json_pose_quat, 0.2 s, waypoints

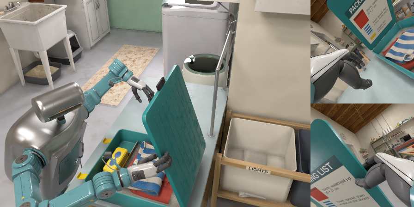R 744 -176 1143, 31 94 -12, 91 -26 34, 19, tips 15 30 124, 21 64 125, 4 64 125. L 498 289 1022, 31 0 -95, -94 18 -30, 50, tips 15 -15 124, 21 -79 126, 4 -79 126. Base. Camera 990 -888 1893, -28 77 -57, 95 32 -4
{"right": {"position": [0.744, -0.176, 1.143], "rotation": [0.291, -0.520, -0.537, -0.598], "gripper": 0.019, "thumb": [0.015, 0.030, 0.124], "index": [0.021, 0.064, 0.125], "middle": [0.004, 0.064, 0.125]}, "left": {"position": [0.498, 0.289, 1.022], "rotation": [0.121, -0.634, 0.758, -0.100], "gripper": 0.050, "thumb": [0.015, -0.015, 0.124], "index": [0.021, -0.079, 0.126], "middle": [0.004, -0.079, 0.126]}, "base": [0.000, 0.000, 0.000]}

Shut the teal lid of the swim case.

{"right": {"position": [0.727, -0.175, 1.140], "rotation": [0.270, -0.513, -0.554, -0.598], "gripper": 0.018}}
